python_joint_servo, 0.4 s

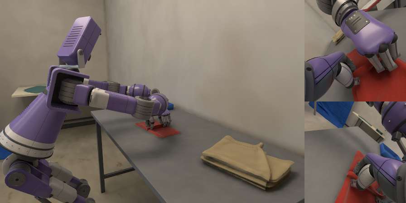R joints 104 27 -84 76 106 -61 -56, 543 -9 815, 1 0 -100, -10 99 0, 9, tips 15 33 123, 21 57 124, 4 58 124, -13 57 122. L joints 107 12 -83 43 110 -60 -65, 647 -2 815, 6 0 -100, -10 99 -1, 11, tips 16 -35 123, 21 -61 124, 4 -61 125, -13 -58 122. Torso joints 361. Base. Camera -15 -1122 1273, 45 87 -22, 89 -46 -1
right.servo_j([1.820, 0.472, -1.459, 1.328, 1.843, -1.064, -0.982])
right.gripper.move(0.009)
right.move_thumb(0.015, 0.033, 0.123)
right.move_index(0.021, 0.057, 0.124)
right.move_middle(0.004, 0.058, 0.124)
right.move_ring(-0.013, 0.057, 0.122)
left.servo_j([1.872, 0.204, -1.450, 0.749, 1.914, -1.042, -1.132])
left.gripper.move(0.011)
left.move_thumb(0.016, -0.035, 0.123)
left.move_index(0.021, -0.061, 0.124)
left.move_middle(0.004, -0.061, 0.125)
left.move_ring(-0.013, -0.058, 0.122)
torso.move(0.361)
base.move(0.000, 0.000, 0.000)

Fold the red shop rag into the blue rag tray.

right.servo_j([1.812, 0.466, -1.459, 1.315, 1.845, -1.064, -0.992])
right.gripper.move(0.008)
right.move_thumb(0.015, 0.032, 0.124)
right.move_index(0.021, 0.055, 0.124)
right.move_middle(0.004, 0.057, 0.124)
right.move_ring(-0.013, 0.052, 0.122)
left.servo_j([1.866, 0.200, -1.451, 0.736, 1.912, -1.042, -1.142])
left.gripper.move(0.009)
left.move_thumb(0.016, -0.034, 0.123)
left.move_index(0.021, -0.059, 0.125)
left.move_middle(0.004, -0.060, 0.124)
left.move_ring(-0.013, -0.057, 0.122)
